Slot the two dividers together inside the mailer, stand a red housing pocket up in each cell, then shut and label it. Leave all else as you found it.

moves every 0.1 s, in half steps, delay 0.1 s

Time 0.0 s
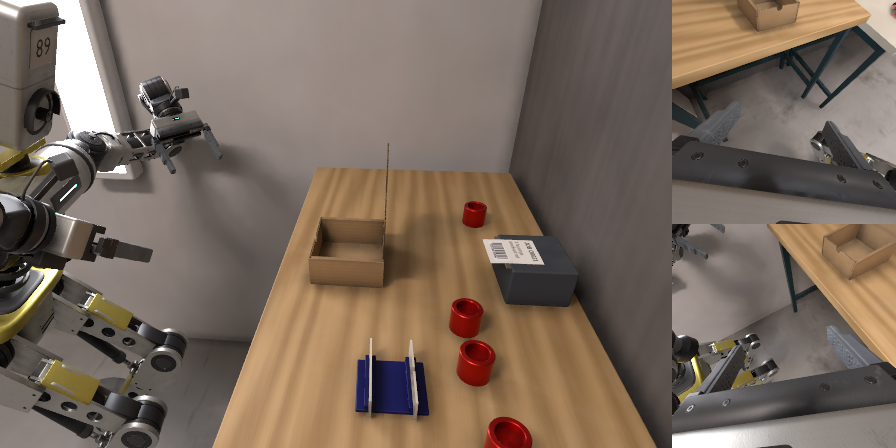C530 R415590391528567569592502460110e361609327 L415602498550565443424502435110e368616578

hold
R500496500 L500496500
R500484500e500484500 L500484500e500484500
R500470500e501472502 L500470500e498470501
R500458500e500458500 L500458500e500458500
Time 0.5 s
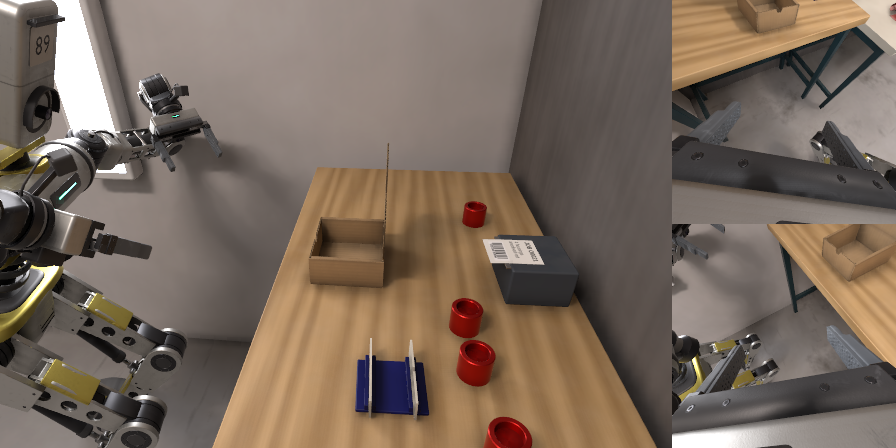C530 R415587391528567569592502460110e361605327 L415599498550565443424502435110e368613578

R500448500e495442496 L500448500e509452498
R500450500e493446498 L500452500e509456498
R500462500e497462500 L500462500e502464499
R500462500e501464502 L500462500e497462500
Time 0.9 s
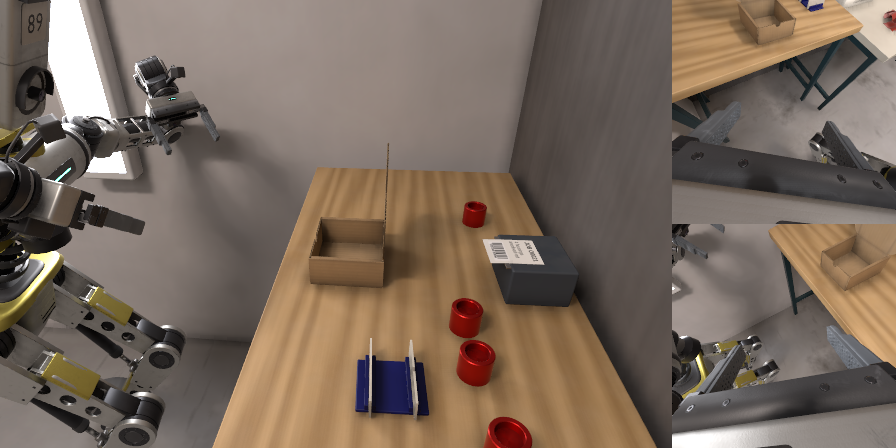C530 R415576391528567569592502460110e360594326 L415589498550565443424502435110e370603577

R500458500e501458502 L500458500e498456501
R500460500e500460500 L500460500e498458501
R500462500e500462500 L500460500e500460500
R500460500e500460500 L500460500e500460500
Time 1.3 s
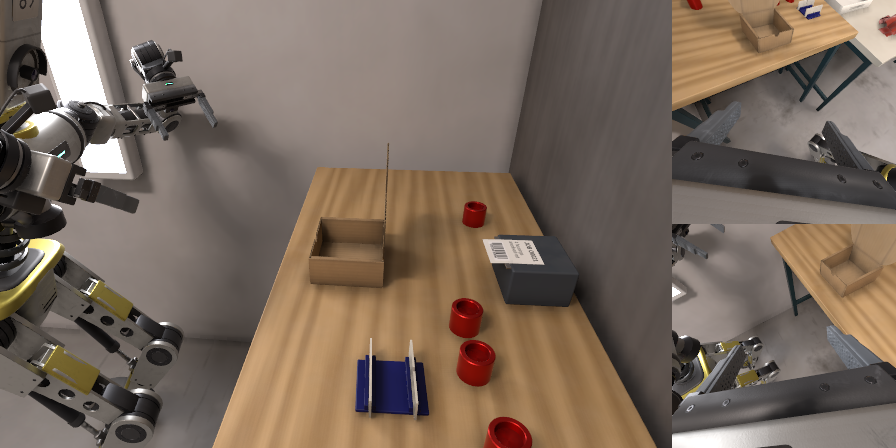C530 R415568391528567569592502460110e360586326 L415580498550565443424502435110e369594578

R500460500e500460500 L500460500e500460500
R500466500e504470502 L500468500e496464501
R500478500e508486504 L500480500e490474503
L500492500
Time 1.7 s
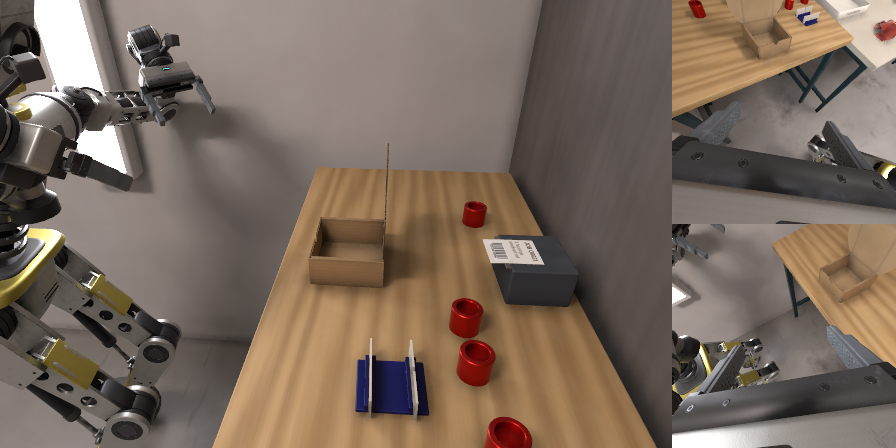C530 R415560391528567569592502460110e361579327 L415573498550565443424502435110e368587578

hold
hold
hold
hold
R517510502500508497500 L524498492499496498500
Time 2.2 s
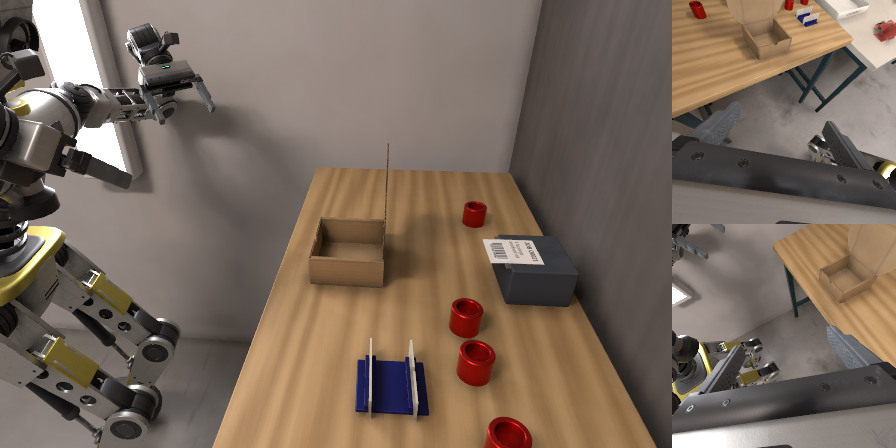C530 R415560391528567569592502460110e361579327 L415573498550565443424502435110e368587578

R534520505502516493500 L554496485499492498500
R552528506504524492500 L582492479496486498500
R564530505504530489500 L597490476495482496500
R566530506504532489500 L601490475495480496500
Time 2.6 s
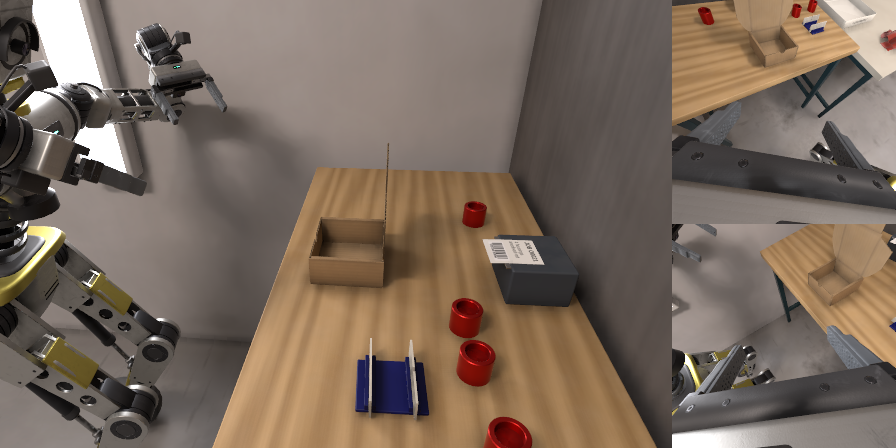C530 R423565392541564565585499448110e363585328 L428572494555563446429501429110e381587571

R565528504504534489500 L598492477496478495500
R563524501506536491500 L590494480498474494500
R560518497506536491500 L584494482498472494500
R558516497506536491500 L576494486498472494500
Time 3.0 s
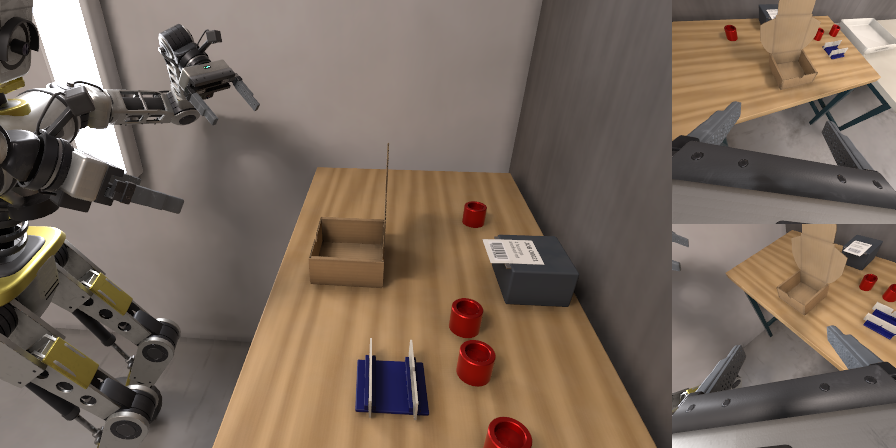C530 R437571393561558554569496428110e362587328 L449570490566561455443502418110e393586562

R556512495505536494500 L572494489497472492500
R554506495505536494500 L564494492497470492500
R550504490504536495500 L557498493497468492500
R548502487505536496500 L551498495498466491500
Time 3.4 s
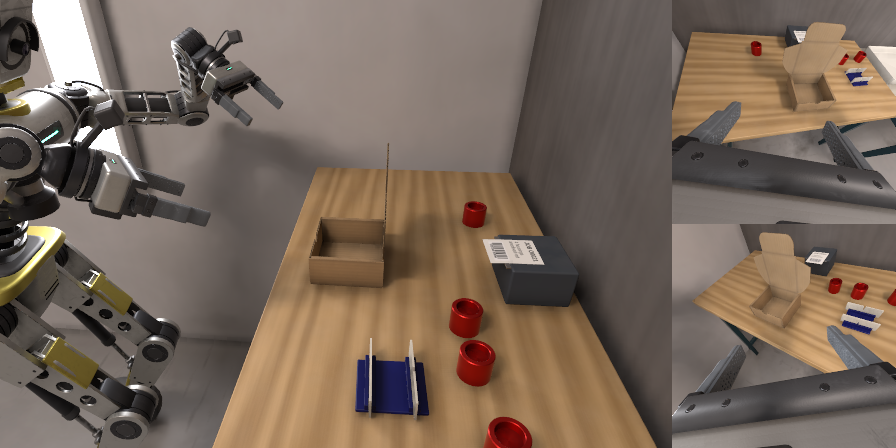C530 R449573392576553538547495412110e363579327 L463569487576557469461502408110e401584553

R545496487506536498500 L543500498498466491500
R542494486504536499500 L533500501500472493500
R540490483502538499500 L520500503501480494500
R537486483502538499500 L508500501499490496500
